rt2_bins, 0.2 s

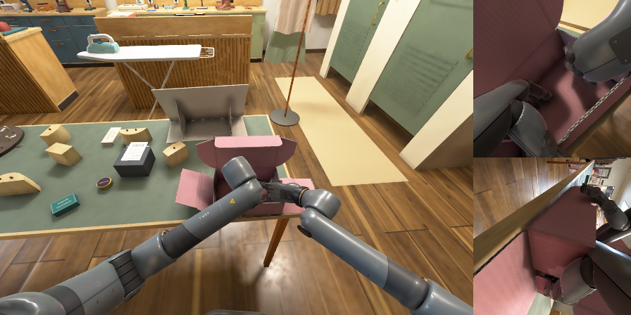R 562 -129 32, 84 -2 -54, -2 100 -6, 0, tips 14 34 124, 24 47 123, 6 47 121, -14 43 56. L 486 -6 35, -27 1 -96, -96 5 27, 96, tips 18 9 121, 29 -106 123, 6 -108 124, -18 -107 121. Base. Head 3 46. Camera 126 2 627, 70 4 -71, 5 -100 0

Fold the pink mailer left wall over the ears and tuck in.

0 128 127 129 128 120 128 255 128 128 128 128 128 128 128 128 128 128 128 128 128 128 128 128 128 128 0 128 128 128 128 128 128 128 129 129 128 128 128 128 128 128 128 128
